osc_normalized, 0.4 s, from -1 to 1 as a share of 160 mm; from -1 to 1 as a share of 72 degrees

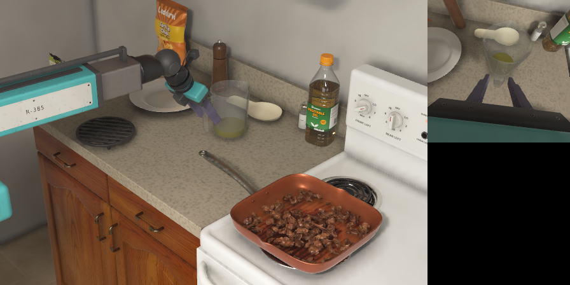R 818 -55 84, 57 3 -82, 6 -100 0, 54. Camera -393 -1410 1060, 58 64 -51, 74 -67 0

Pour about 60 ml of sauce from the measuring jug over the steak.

[0.060, -0.002, -0.094, 0.000, 0.000, -0.003, 0.16]
